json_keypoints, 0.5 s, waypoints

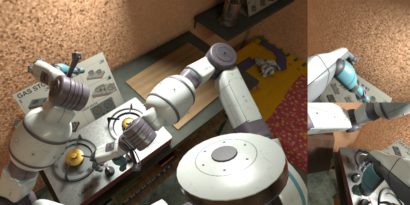R 428 242 131, -5 3 -100, 50 87 0, 62, tips 21 16 153, 30 98 155, 6 99 154. L 737 281 412, 70 -38 -61, -55 -83 -11, 119, tips 21 13 152, 30 -130 154, 6 -130 154. Camera 64 254 1013, 52 -27 -81, -44 -90 2
{"right": {"points": [434.1, 238.6, 251.0, 407.3, 206.8, 131.2, 447.9, 277.8, 131.2], "thumb": [21.2, 16.4, 153.2], "index": [30.2, 98.4, 154.8], "middle": [5.8, 98.8, 154.5]}, "left": {"points": [653.9, 325.8, 485.3, 699.3, 222.9, 404.1, 775.5, 338.1, 419.8], "thumb": [21.4, 13.5, 151.9], "index": [29.9, -129.6, 153.6], "middle": [5.8, -130.1, 154.5]}}

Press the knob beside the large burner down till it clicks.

{"right": {"points": [422.5, 209.2, 251.5, 401.5, 173.9, 131.5, 442.3, 245.3, 131.5], "thumb": [21.2, 16.5, 153.2], "index": [30.2, 98.9, 154.8], "middle": [5.8, 99.2, 154.4]}, "left": {"points": [654.1, 325.1, 485.4, 699.5, 222.4, 404.1, 775.7, 337.6, 419.9]}}
